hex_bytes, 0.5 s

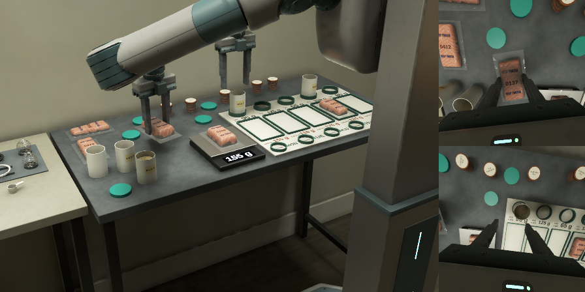R 46 617 1621, 0 100 1, 88 0 48, 75. L -201 692 1437, 0 100 0, 77 0 64, 55. Base. Camera 761, -1 47 88, 100 1 0

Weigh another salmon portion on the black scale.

4004618C380E7F47E76A083B6BB5CD800800800C48800800800
